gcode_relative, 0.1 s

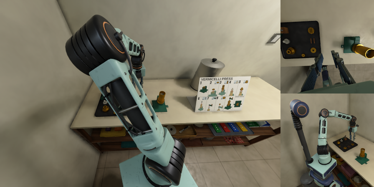R 495 -77 1022, 0 -1 -100, -12 -99 1, 36. Base. Head -22 45. Camera -5 104 1498, 66 -27 -71, -38 -93 0

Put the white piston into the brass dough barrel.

G91 G1 X11.3 Y22.3 Z-11.5 A0.0 B0.0 C4.8 S36.0
